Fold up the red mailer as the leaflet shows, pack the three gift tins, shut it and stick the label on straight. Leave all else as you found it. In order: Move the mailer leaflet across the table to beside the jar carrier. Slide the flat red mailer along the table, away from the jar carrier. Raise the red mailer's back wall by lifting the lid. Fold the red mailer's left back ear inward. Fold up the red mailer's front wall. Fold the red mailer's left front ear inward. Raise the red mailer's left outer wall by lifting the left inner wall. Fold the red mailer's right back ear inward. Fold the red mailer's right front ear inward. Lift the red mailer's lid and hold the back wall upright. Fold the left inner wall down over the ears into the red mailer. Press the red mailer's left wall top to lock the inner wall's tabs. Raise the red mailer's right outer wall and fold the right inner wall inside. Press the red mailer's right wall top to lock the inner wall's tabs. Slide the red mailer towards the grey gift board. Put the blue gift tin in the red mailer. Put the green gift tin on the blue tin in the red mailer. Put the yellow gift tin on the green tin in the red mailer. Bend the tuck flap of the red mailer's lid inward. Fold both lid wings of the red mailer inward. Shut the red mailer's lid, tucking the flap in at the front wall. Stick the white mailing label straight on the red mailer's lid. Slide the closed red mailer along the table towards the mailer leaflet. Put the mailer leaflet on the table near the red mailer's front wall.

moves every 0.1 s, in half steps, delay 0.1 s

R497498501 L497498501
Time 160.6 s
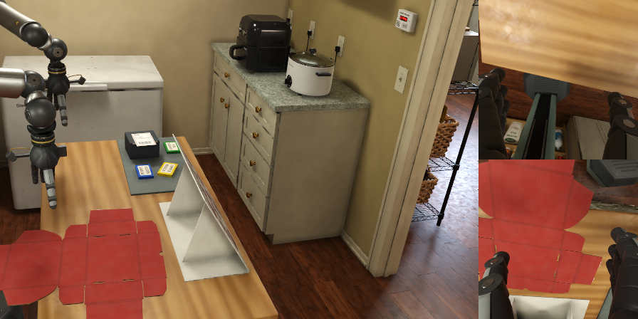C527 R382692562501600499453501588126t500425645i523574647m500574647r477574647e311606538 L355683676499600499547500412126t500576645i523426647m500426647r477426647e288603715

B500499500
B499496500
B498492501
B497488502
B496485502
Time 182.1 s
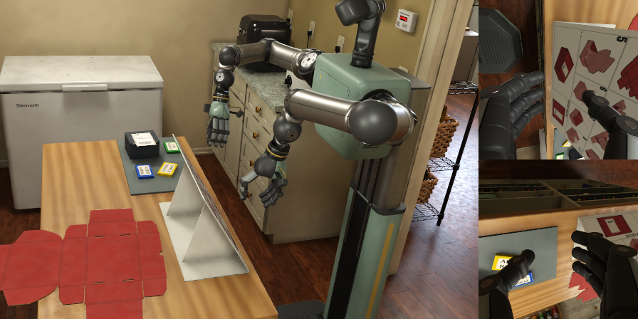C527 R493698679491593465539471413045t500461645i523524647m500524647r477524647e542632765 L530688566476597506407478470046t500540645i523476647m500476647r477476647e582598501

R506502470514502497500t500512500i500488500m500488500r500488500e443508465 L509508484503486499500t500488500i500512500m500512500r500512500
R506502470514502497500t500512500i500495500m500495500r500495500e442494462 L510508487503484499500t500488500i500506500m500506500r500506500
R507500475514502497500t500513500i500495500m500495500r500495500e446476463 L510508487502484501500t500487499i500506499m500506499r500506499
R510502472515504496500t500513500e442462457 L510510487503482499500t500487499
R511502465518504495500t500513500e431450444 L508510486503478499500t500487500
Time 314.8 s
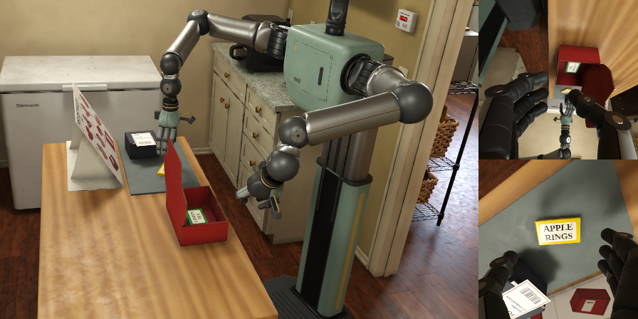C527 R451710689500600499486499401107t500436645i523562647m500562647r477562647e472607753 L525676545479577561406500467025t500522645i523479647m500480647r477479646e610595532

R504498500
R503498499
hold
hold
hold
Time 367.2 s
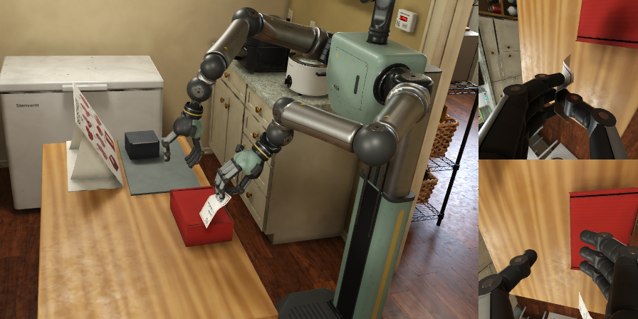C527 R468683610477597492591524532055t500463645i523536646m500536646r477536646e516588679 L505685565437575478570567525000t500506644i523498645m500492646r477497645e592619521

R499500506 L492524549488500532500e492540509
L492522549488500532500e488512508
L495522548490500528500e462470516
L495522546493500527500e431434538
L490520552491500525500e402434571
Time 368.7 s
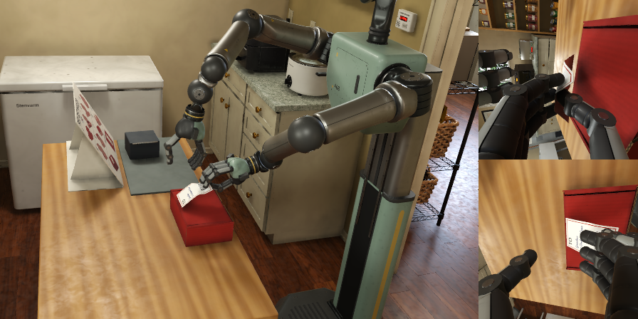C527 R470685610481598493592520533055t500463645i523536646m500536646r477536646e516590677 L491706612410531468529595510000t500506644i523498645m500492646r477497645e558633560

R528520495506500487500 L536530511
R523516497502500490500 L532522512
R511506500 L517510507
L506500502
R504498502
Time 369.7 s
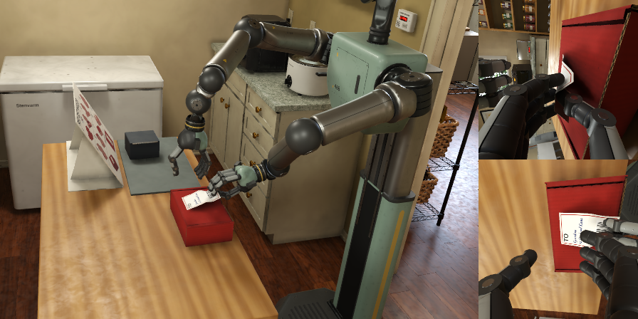C527 R474694607490599496594511533055t500463645i523536646m500536646r477536646e517597670 L497713614410531468529595510000t500506644i523498645m500492646r477497645e557636564

R476574485 L492500499
R487576490e522586455 L497498501
R497566497e521574466
R502548501e518550478
R501526503
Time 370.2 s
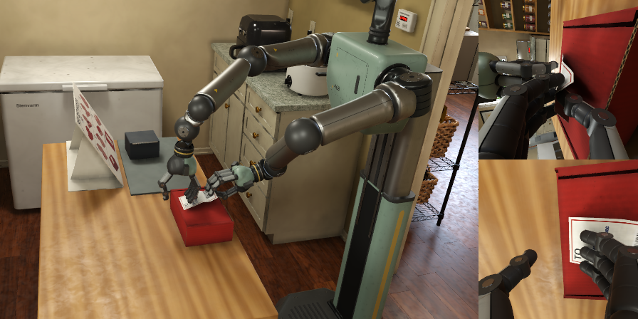C527 R468714603491599497594510533055t500463645i523536646m500536646r477536646e522616659 L495713614410531468529595510000t500506644i523498645m500492646r477497645e557636565

Lr500501500
R507510505i500500501m500499501r500500501 Lt500496499m500505498
R516510509 Lt500499500m500500499r500499500
R526510511 Lt500501500i500499500m500499500
R529510513r500503501 Lm500499500r500498500
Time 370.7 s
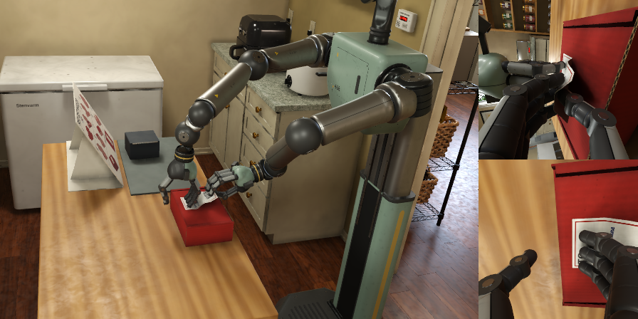C527 R469717604490599497594510533053t500463645i523534646m500534646r477533646e522617659 L495713614410531468529595510000t500507645i523498645m500492646r477497645e557636565

R520498524496500498500i500504501r500505501 L502500501502500496500t500502500i500498500m500499500r500498500
R495476546490498498500i500506501m500505501r500506501 L500502500505500485500i500498500m500498500r500498500
R463460569480498496500i500505501m500504501 L499502502508500477500t500506500i500495500m500495500r500495500
R449466587474498491500i500501500m500501500r500501500 L499502502509500474500t500510499i500490501m500492500r500492501
R455494579475498491500r500499500 L499504502509500474500t500510499i500490501m500494500r500492501
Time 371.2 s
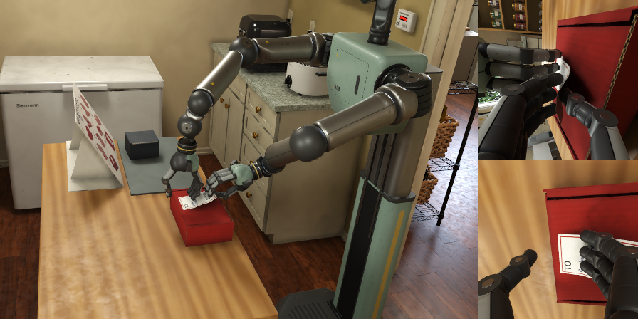C527 R468713613492599490594511533056t500463645i523537647m500536647r477537647e513611677 L495714613414541469538591514002t500510645i523496645m500490646r477494645e561640558

R477528542 L499504502509500475500t500509499m500497500r500494501
R496538509i500499500 L498502499509500475500i500496501
R502522494 L498500495511502474500t500507500i500495501m500497501r500495501
R503512497500500500500 L496496494510500476500t500506500i500495501r500495501
L495496496509500475500m500497500e553586545
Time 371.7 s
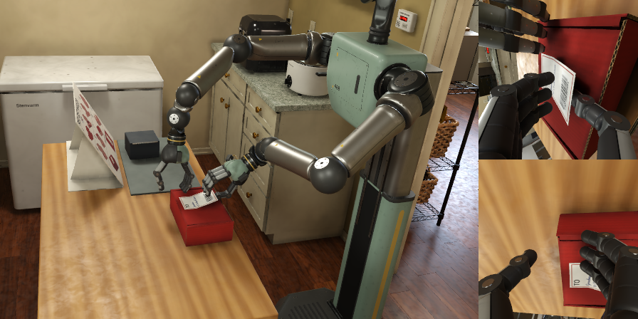C527 R462716623497598479594510533055t500463645i523537646m500536647r477537647e509613690 L495715614427563475560577521020t500521645i523485646m500484646r477485646e577660552

L494498498509500475500t500502500
L494496498509500475500
Ri500499502 L493494495509498474500t500504500i500494500m500495500r500494500
L490496493509498469500t500505500m500494500
L489500491510498467500i500495500
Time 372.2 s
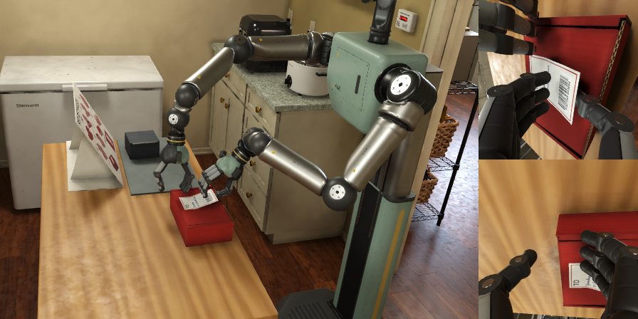C527 R462716623498598479594509533055t500463645i523536646m500536647r477537647e509614689 L494715614445581481577558527027t500526645i523481647m500480647r477481647e590682571

Ri500499502 L488498493513498466500
L493500497510498472500
L497500501504500486500t500500499e489494536
Lt500499500e504504495
Ri500499503 L501494498500498500500t500498500e512508483
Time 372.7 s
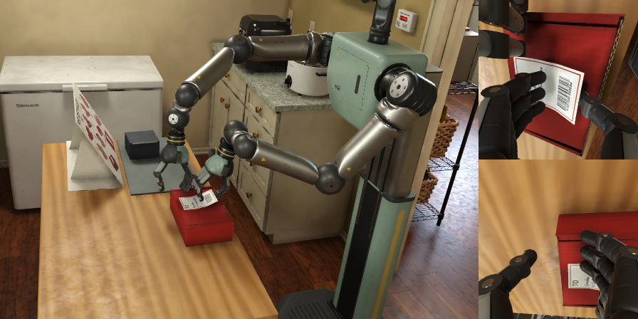C527 R462716623498598479594509533055t500463645i523536646m500536647r477537647e509614689 L492716613468594489589534531036t500530645i523476647m500475647r477476647e588686599

Le512506483
Lt500498501
L502500501t500498501e510506482
Le512506481
Lt500498500
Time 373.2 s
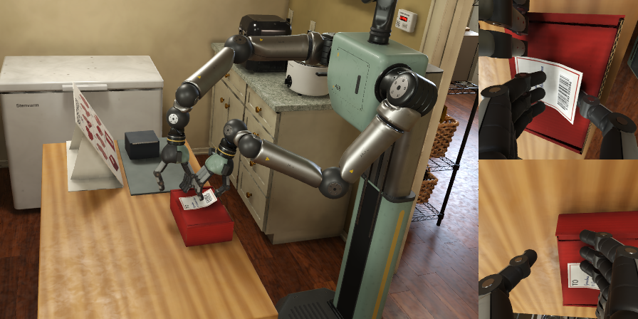C527 R462716623498598479594509533055t500463645i523536647m500536647r477537647e510614689 L492716613468594488589534532034t500528645i523476647m500475647r477476647e591688595

Ri500500501 Le503502488
hold
Lt500499500e501500487
L500498500501500498500i500499500r500499500
Ri500500501 L496502498506500487500t500504500i500495500m500496500r500495500e483490514
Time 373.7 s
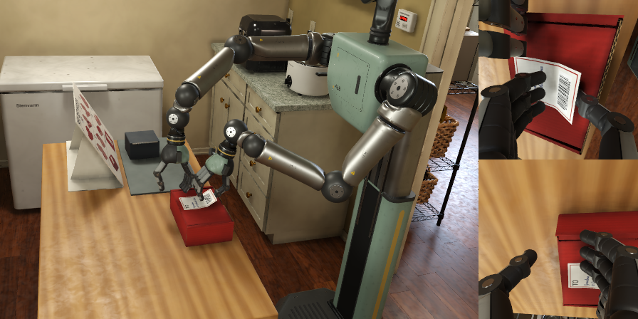C527 R462716623498598479594509533055t500463645i523536647m500536647r477537647e510614689 L492716613468594488588534532033t500526645i523476647m500475647r477476647e593689592

L493504497510500476500t500506500i500494500m500495500r500494500
L491504496511500470500t500507500
L492504499509500469500t500506499
L504502502507500479500
L513500506t500503499
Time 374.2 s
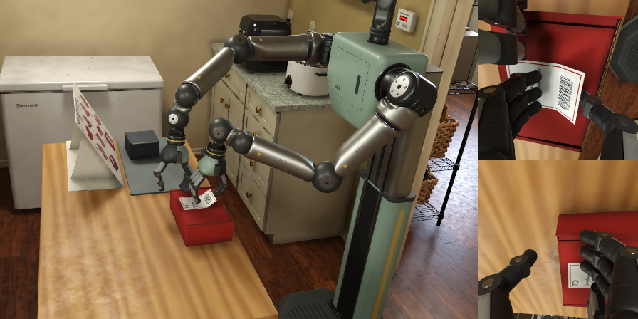C527 R462716623498598479594509533055t500463645i523536646m500536647r477537647e509614689 L491717612488599496593513533043t500532645i523470647m500471647r477470647e584683600

L522498505t500502500
L522498505t500499501
L518500504
L515502505
L510500502
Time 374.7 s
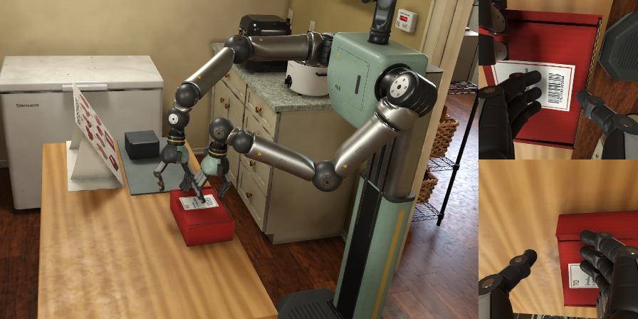C527 R462716623498598479594509533055t500463645i523536646m500536647r477537647e509614689 L495717614491600497594509533045t500533645i523470647m500470647r477470647e586685601

Lt500499500
hold
L502500501
L503498499t500498500i500502500m500501500r500502500
L513482486498498510500t500494500i500506500m500505500r500506500
L526468470496496520500t500491500i500509500m500508500r500509500e536522461
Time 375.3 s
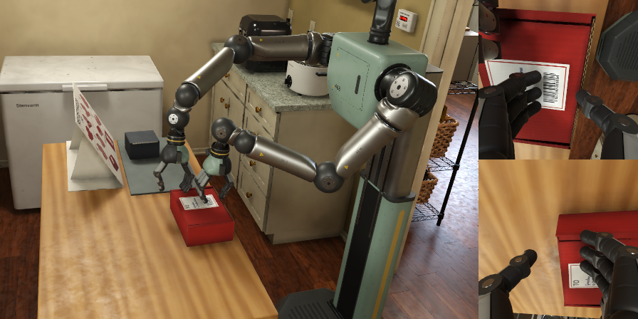C527 R462716623498598479594509533055t500463645i523536646m500536647r477537647e509614689 L497717614491600497594509533044t500532645i523470647m500470647r477470647e587685601

L534474458492494529500t500489500i500511500m500511500r500511500e558532442
L533488449490492537500t500489500i500506500m500511500r500506500e576532431
L534496447491492540500t500494500i500506500m500505500r500506500
L534498447489492541500t500498500i500502500m500501500r500502500
L530498450489492541500t500496498i500504499m500502499r500504499
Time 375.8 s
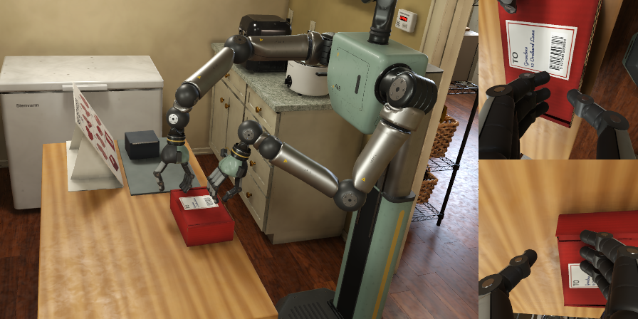C527 R462716623498598479594509533055t500463645i523536646m500536647r477537647e509614689 L504712603464593489585538537019t500520645i523481647m500483647r477481647e605693585

L527498453490494539500t500498500i500502500m500501500
L520500463493494532500t500498499i500502499
L512504472493494525500t500496498i500502499m500502499r500502499
L505504478494494524500t500492498i500504499m500504499r500504499
R503508499 L504506480494494519500t500492498
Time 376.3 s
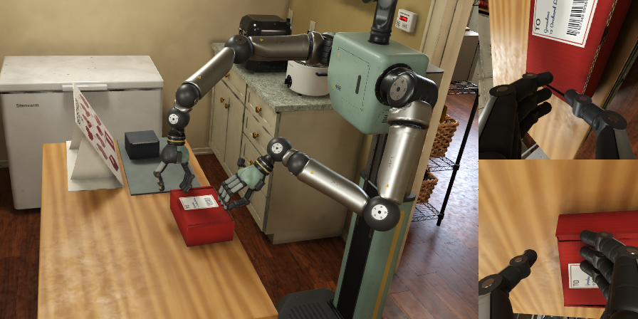C527 R462716623498598480594509533055t500463645i523536646m500536647r477537647e510614689 L510711591437574478565566537015t500517644i523485646m500484646r477485646e616683550

R509502495500500504500 L505510483495494517500
R514492489 L506510487495496515500t500505502i500498501m500499501r500498501e433416453
R520484485501500503500i500502502 L506510487495496515500m500498501e431430479
R520478489503500503500i500502501 L509510489495494515500e420434498
R529480478507500505500i500500499 L508514486495496511500e439452506
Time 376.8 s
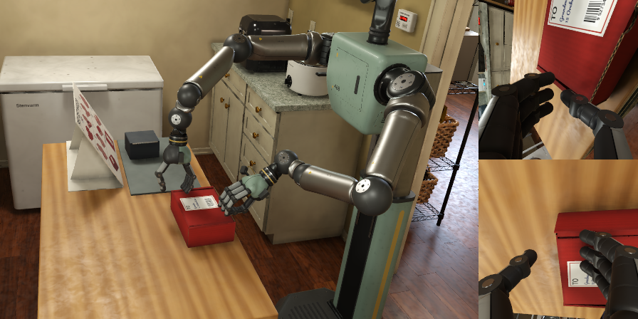C527 R464715621496598481594510533055t500463645i523536648m500536647r477537647e509612689 L509713586426561471550578537010t500514644i523486646m500486646r477487646e599657531

R544492458513500506500 L508526492496498505500e476490511
R556502441519502506500 L507528499e500516511
R559506434520502509500 L507516503
R546514448515502506500
R520528478 Lt500507503
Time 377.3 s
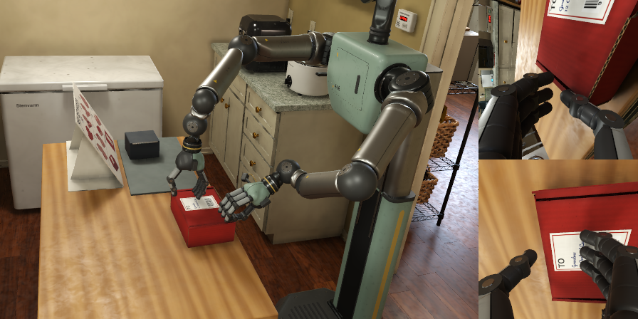C527 R476713609491599493593511534055t500463645i523536647m500536647r477537647e515611673 L510717584423556468545582536008t500511643i523485647m500485646r477486646e589651533

R517528505502500501500 Lt500508503
R537516520 L504506502t500510504
R558510527r500501500 Lt500511504
R567510527r500503500 Lt500512504
R550508526i500504501m500504501r500504501 Lt500513504
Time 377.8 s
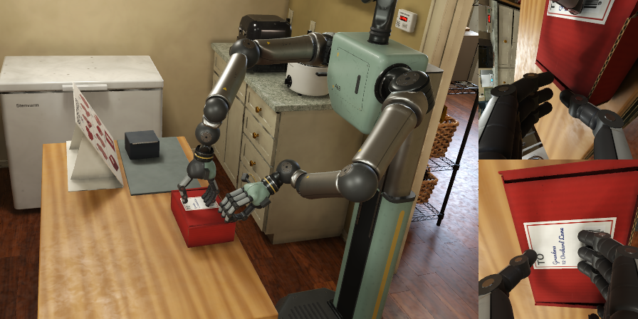C527 R484717608490599497593511534053t500463645i523533646m500533646r477533646e515612672 L510717584423556468545582536008t500511643i523485647m500485646r477486646e590651533

R519508526r500505501 Lt500514504
R482506516i500505501m500505501 Lt500515505
R451506498i500506501m500505501r500505501 Lt500516505
R431508483m500503500r500502500 Lt500517505
R425510476 Lt500517505
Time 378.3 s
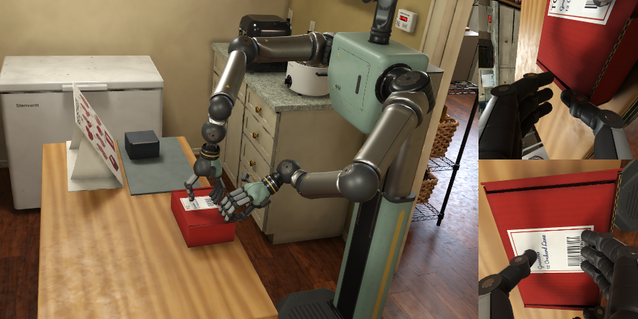C527 R486717611491600497594510534058t500463645i523539647m500539647r477539647e514612675 L510716584423556468544582536009t500512644i523485647m500485646r477486646e590652533

R423512475i500497500m500498500r500498500 Lt500518505
R422514475498500504500i500492500m500497500r500497500e544538423 Lt500519505
R439512480i500489500m500496500r500496500
R465510489i500488500m500494500r500494500 Lt500520504
R486512498i500490500m500494500r500494500 Lt500521504
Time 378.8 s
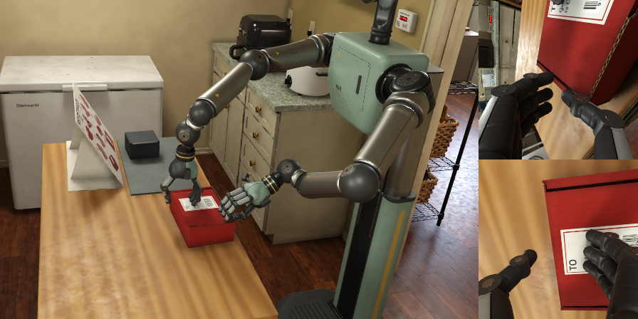C527 R469717605492600498594508534060t500463645i523542646m500541646r477541647e524619658 L510716584423556468544582536010t500513644i523485647m500485646r477486646e590652533

Ri500492500m500493500r500494500
Rr500494500 Lt500521504
R502490501498500506500m500493500r500493500 L509494495t500525504i500497500m500497500r500496500
R515450500497500507500m500493500 L515460485t500530503i500493500m500493500r500493500
R536414498496500509500i500502500m500498500r500499500 L525436467t500532501i500490500m500490500r500490500
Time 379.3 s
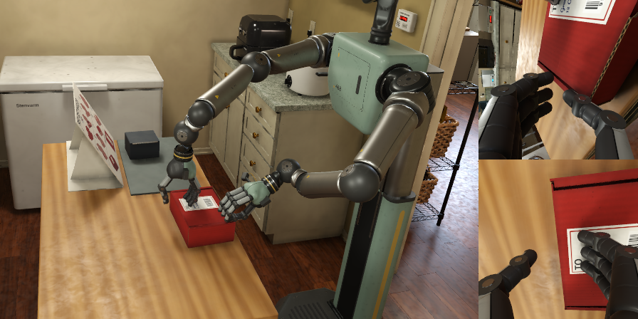C527 R468716605491600497594509534055t500463645i523532646m500535646r477535646e523618658 L510715583423556468545582536015t500518645i523485647m500485646r477485646e590651532

R559400495495498511500i500504500m500502500r500502500 L539432451t500520498i500489500m500489500r500489500
R570402494497498512500r500503500 L548438440t500501498i500488500m500488500r500488500
R573408492498500510500i500503500m500503500e498432525 L550444435t500492499i500491500m500490500r500491500e627492448
R555434493497500507500e503450514 L538458449t500490499m500494500r500494500
R525470498 L517480477
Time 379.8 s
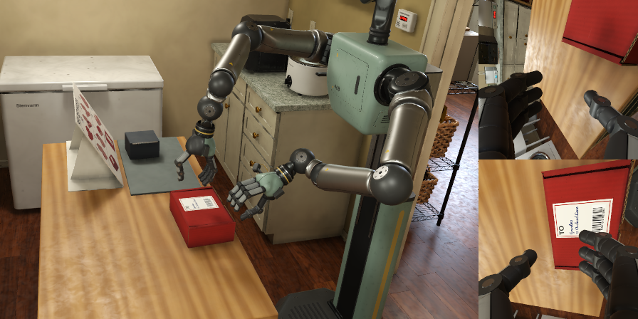C527 R481692602481598494592520533054t500463645i523535646m500535646r477535646e516596673 L519699569424557468545581536054t500542645i523470647m500470647r477470647e611644519

L503498499
Lt500498500
hold
hold
hold
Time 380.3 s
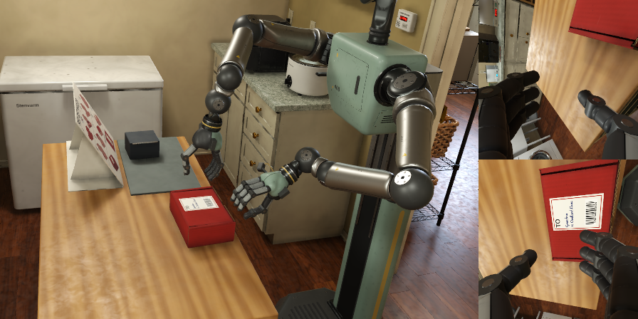C527 R484688602480598493592521533055t500463645i523536646m500536646r477536646e516593674 L520697565424557468546581536050t500535645i523467647m500467647r477467647e618644517

R508496501
hold
hold
hold
R502496525t500504500i500497500m500497500r500497500 L503512528498502499500t500496500i500504500m500503500r500503500
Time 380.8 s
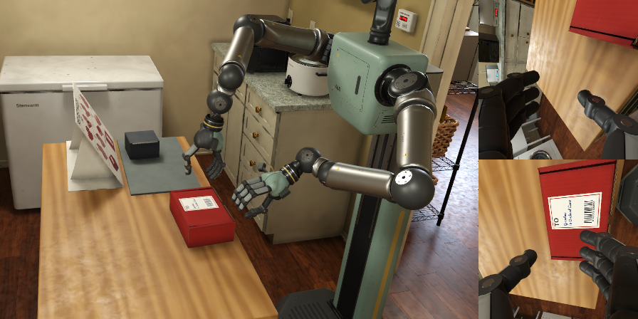C527 R485688601480598493592521534055t500463645i523536646m500536646r477536646e517593674 L521697565424556468545581536050t500535645i523467647m500467647r477467647e618644517

R507492544t500507500i500493500m500493500r500493500 L506524546t500493500i500507500m500507500r500507500e387472523
R507492555500502500500t500510500i500490500m500490500r500490500 L504526552496504498500t500490500i500510500m500510500r500510500e354458539
R504492556t500512500i500489500m500489500r500489500 L506528551494504498500t500488500i500511500m500512500r500511500e352446555
R508494552498506499500t500512500i500488500m500488500r500488500 L509526545493504497500t500488500i500512500m500512500r500512500e362440567
R512498547499512497500t500512500i500488500m500489500r500488500 L509524543493502497500t500488500i500512500m500512500r500512500e398444558
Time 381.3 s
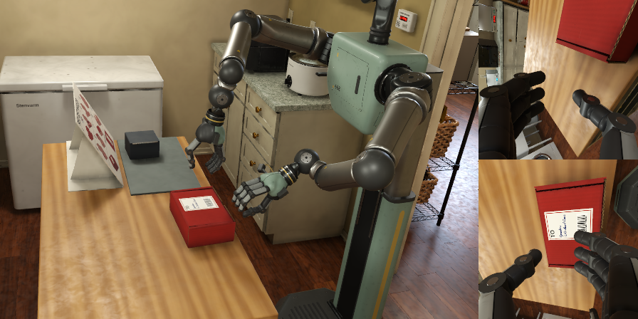C527 R485687611480598493592521533038t500471645i523527647m500527646r477527646e513590684 L521702575423556470547582533032t500526645i523477647m500476647r477476647e590634525

R515502546499516497500t500512500i500488500m500488500r500488500 L509524543494502498500t500493500i500504500m500504500r500505500e445464535
R517502547499518497500t500504500i500499500m500498500r500499500 L512522542496504498500t500495498i500502499m500502499r500502499e477492518
R519504552499524497500t500509497i500496499m500496499r500496499 L515528550496504498500t500498500i500502500m500502500r500502500e480516526
R526512566498540495500t500502500i500498500m500498500r500498500 L515544570493506495500t500496500i500505500m500505500r500505500e468544543
R531518579497556492500t500505500i500495500m500496500r500495500e491510555 L507554590491506496500t500499500i500501500m500501500r500501500e473570552
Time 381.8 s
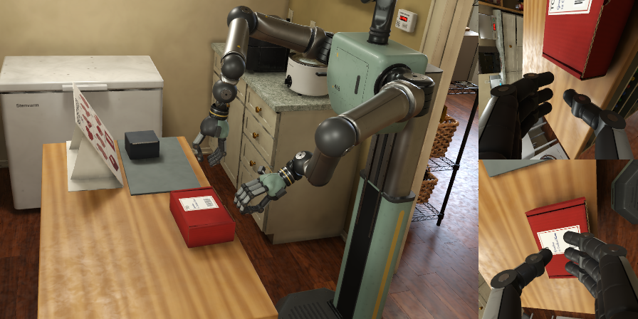C527 R489688624481598495597520517014t500484645i523516646m500516646r477516646e511591696 L522709586423555469549583526012t500515644i523486646m500486646r477486646e570623538

R535522585497562492500i500496500m500496500e496500555 L494560593494506498500t500501500i500501500e493588547
R538520584495562491500t500505498i500497499r500497499e499502558 L484564587496504498500t500498500i500502500m500502500r500502500e501594544
R539520580495562491500t500500501i500499500m500501500r500500501 L476566579t500497500m500502500r500502500e506594551
R537520579496562489500t500501500m500501500r500499500 L469560567t500494498i500503499m500504499r500503499e512584549
R537522581498562490500t500508497i500496499m500496499r500496499 L461542540t500499500i500501500m500501500r500501500e519562526
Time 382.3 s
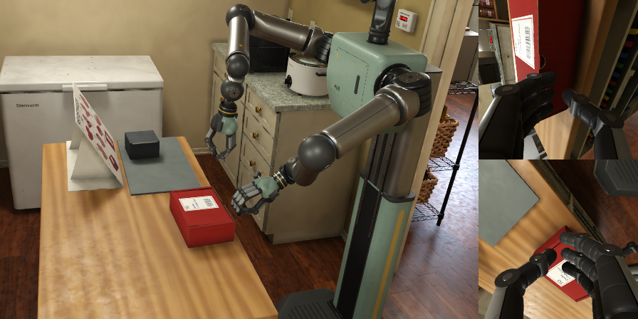C527 R498693646487599499592512463004t500489644i523511646m500511646r477511646e510592713 L519726609423555469552583520007t500513645i523489647m500489646r477489646e566645554

R536520579497562492500t500500501i500499500m500498500r500499500 L457522509t500499500i500501500e523538501
R537520579497562492500 L460508491t500502501i500499500r500499500e522522490
R537520579495560491500t500496502 L463500484t500500501i500501500r500500501
R537522579495560491500 L450498480500502500500i500499500
R532520571497554492500t500499500 L436498477
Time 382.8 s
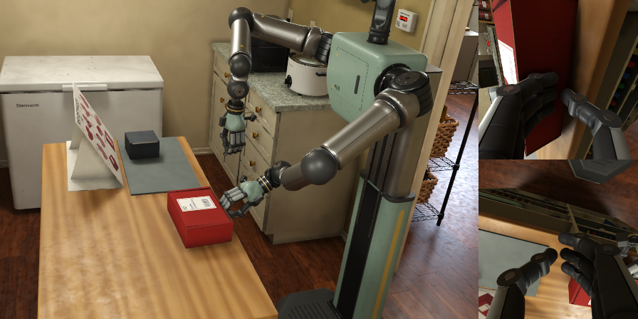C527 R508699668495600500556503417003t500489645i523509646m500510646r477510647e513599734 L507732613423556469552583520004t500512645i523491646m500490646r477490646e570655556

R518510538500532496500 L431498472502502501500
R507502509 L431498472502504501500
R502498496 L432498471
L434498471
L434498476500502500500
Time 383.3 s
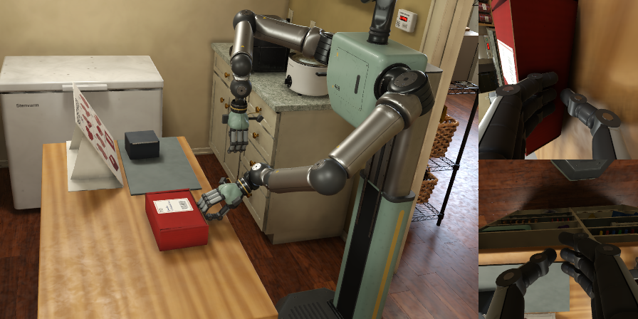C527 R513702678498600499533500406004t500489645i523510646m500510646r477510647e516602744 L488732606422556471553583519004t500511645i523490646m500490646r477490647e576661554

L433498478
L432498477501502503500
L432496475501504503500r500500499
L433496473
L437498475500502500500e477494527
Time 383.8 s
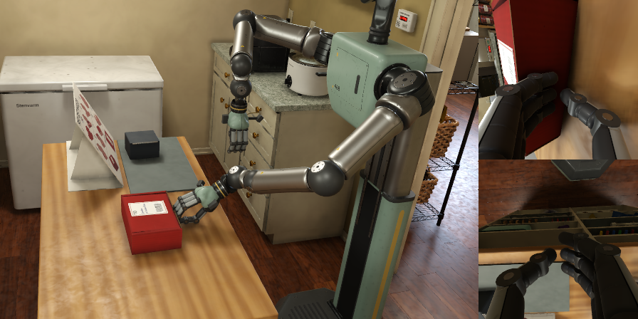C527 R512702678498600500534500406004t500489645i523510646m500510646r477510647e516602744 L469732599422556472552583519003t500511645i523490646m500490646r477490647e575664558

L452498481r500499500
L466496487
L487498494r500499501
L499496497
hold
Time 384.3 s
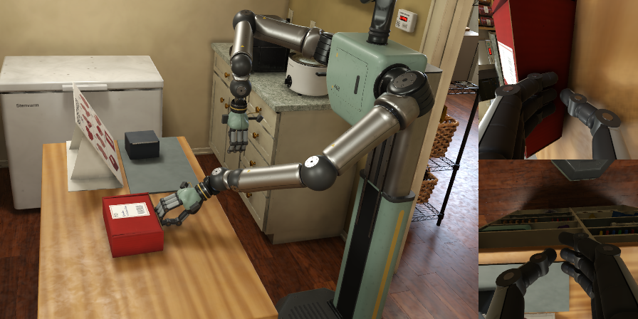C527 R512702678498600500534500406004t500489645i523510646m500510646r477510647e516602744 L458733595422556473553583518003t500511645i523490646m500490646r477491646e571663563

hold
hold
Lr500498501
R501498498
R499500497
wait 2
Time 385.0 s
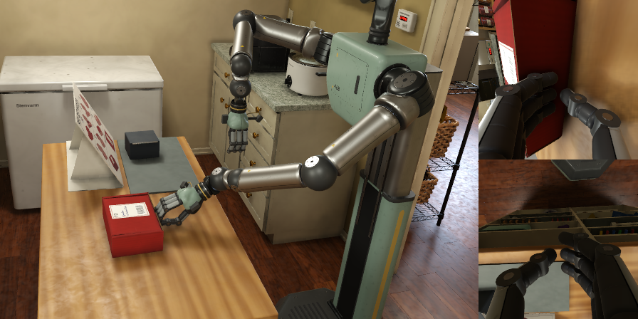C527 R512702678498600500534500406004t500489645i523510646m500510646r477510647e516602744 L458732595422556473553583518003t500511645i523490646m500490646r477491647e572663563

Lr500498501
hold
L522488501502502496500
L559462506504502486500
R503496497 L589446501502510479500r500500499
L601444487496524474500r500501499e565502421
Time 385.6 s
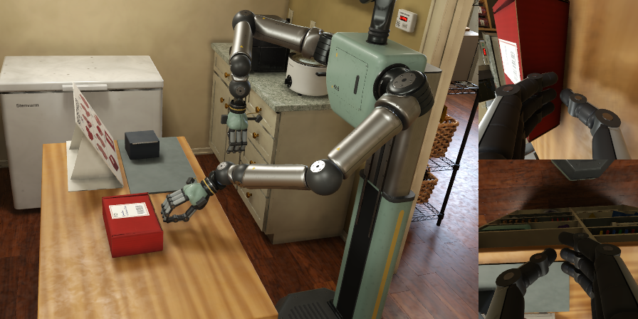C527 R512703678498600499534500406004t500489645i523510646m500510646r477510647e516602744 L466728596425561475559579519004t500511645i523490646m500490646r477489647e575663558

L604456476490536472500e569500427
L599462469487544470500e566498439
L594472464485548469500e554494451
L594474464485548469500e537480455
L596474465485548469500
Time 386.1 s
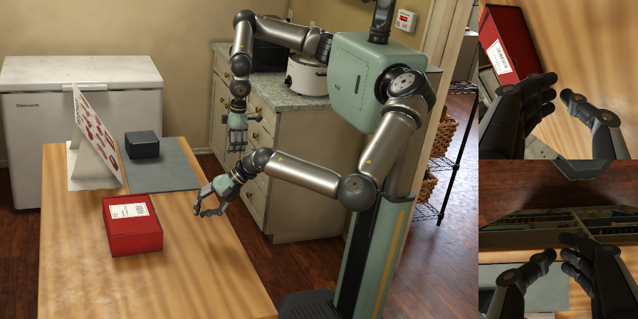C527 R512702677498600500534500406004t500489645i523510646m500510646r477510647e516602744 L492718590437578493578561485004t500511645i523490646m500490646r477490647e593662539

L593472466485548469500
L596474465485548469500e508442457
L596474465486550468500e502420451
L596474465484550467500e498406454
L595474467484548467500e498404460
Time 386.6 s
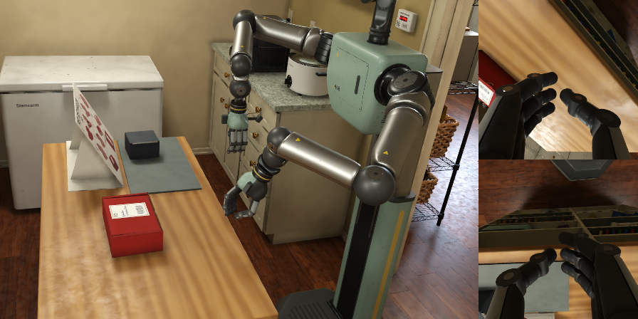C527 R512702677498600500534500406004t500489645i523510646m500510646r477510647e516602744 L518711581460591505574536443004t500511645i523490646m500490646r477490647e598649526

L594474469486548468500e498408469
L594476469486548468500e500414476
L596474470486548468500e498418484
L596474470486548468500e496418489
L578480475487540475500e493438497
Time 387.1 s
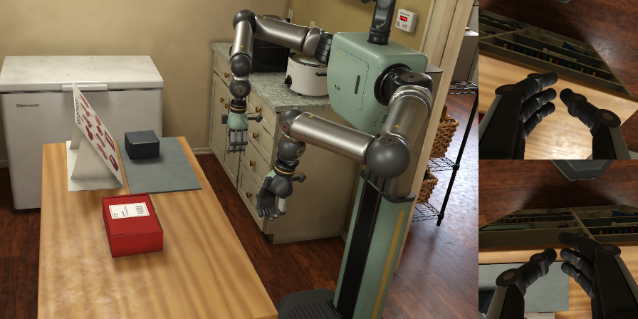C527 R512702677498600500534500406004t500489645i523510646m500510646r477510647e516602744 L544704572489599503546508412004t500511645i523490646m500490646r477490647e600625518

L541490487493520486500e490468502
L512496497
hold
hold
hold
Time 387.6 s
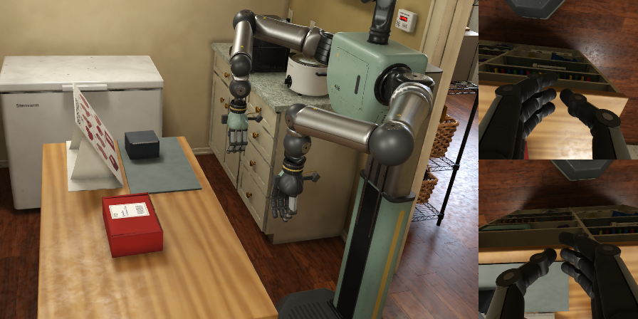C527 R512702677498600500534500406004t500489645i523510646m500510646r477510647e516602744 L551702569498600500534500406004t500511645i523490646m500490646r477490647e600616517

hold
B501496500
B503489500
B505480499
B507472499
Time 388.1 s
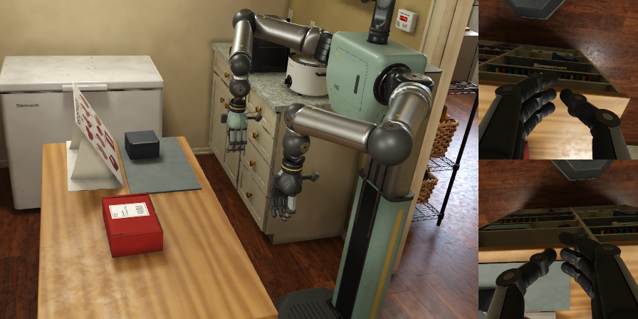C527 R511702679498600500534501406004t500489645i523510646m500510646r477510647e515602746 L550702571498600500534501406004t500511645i523490646m500490646r477490647e598616518

B510464499
B512457499
B513452499
B514446499
B516441499
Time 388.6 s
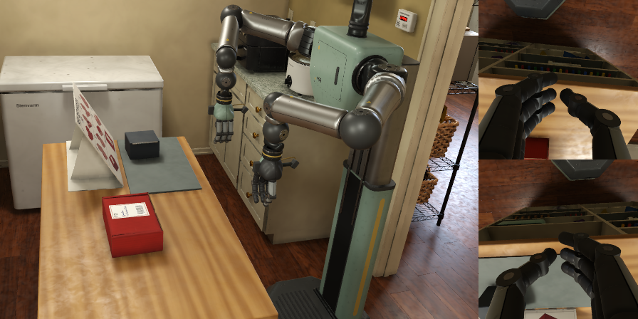C527 R497702699498600500533500406004t500489645i523510646m500510646r477510647e503602764 L536702591498600500534500406004t500511645i523490646m500490646r477490647e586616536

B517437498
B517434498
B517433498
B518432499
B518433499
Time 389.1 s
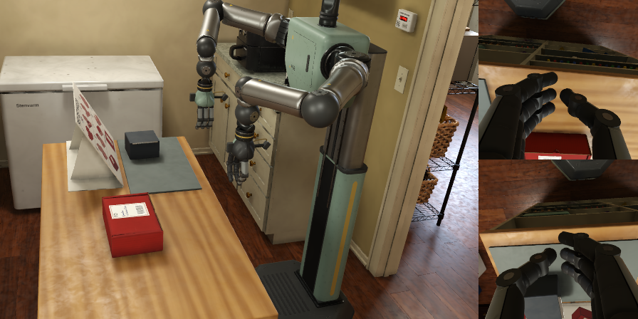C527 R477702730498600500533500405004t500489645i523510646m500510646r477510647e484602794 L515702622498600500533500406004t500511645i523490646m500490646r477490647e565616566

B518435498
B517437498
B516440499
B514445499
B513451499
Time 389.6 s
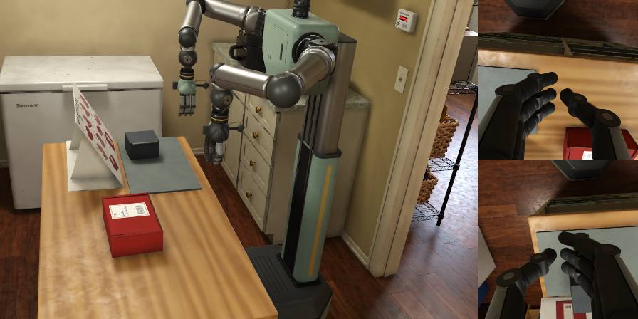C527 R457702761498600500532500405004t500489645i523510646m500510646r477510647e464602824 L495702652498600500533500406004t500511645i523490646m500490646r477490647e544616596

B512457499
B510463499
B507471499
B505479499
B504487500
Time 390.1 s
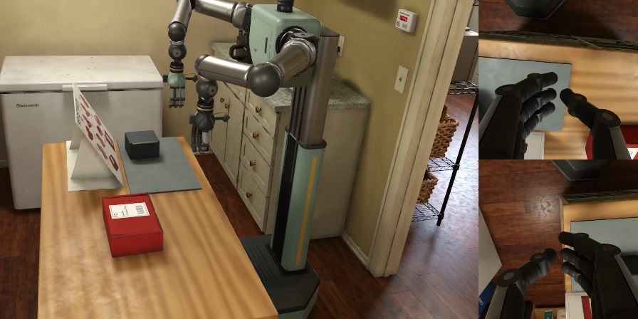C527 R445703779499600499532500405004t500489645i523510646m500510646r477510647e451602844 L483702670498600499532500405004t500511645i523490646m500490646r477490647e531616615

hold
hold
hold
hold
hold
